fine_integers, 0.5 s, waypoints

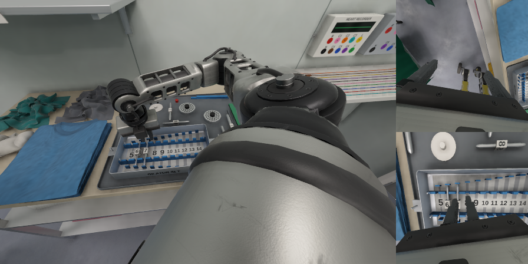R 400 -256 80, 17 -16 -97, -66 -75 1, 18. L 492 255 256, 0 0 -100, 0 -100 0, 110. Base. Head -60 48. Camera 80 -68 466, 34 -58 -74, -87 -50 0
39988,-25562,7975,28425,-10646,3332,1850,49192,25467,25579,31402,24,-1,11000,0,0,0,-10473,8361

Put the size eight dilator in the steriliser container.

40217,-36254,8096,31355,2487,1303,3678,49181,25427,25601,31411,23,2,11000,1,5,3,-10467,8362
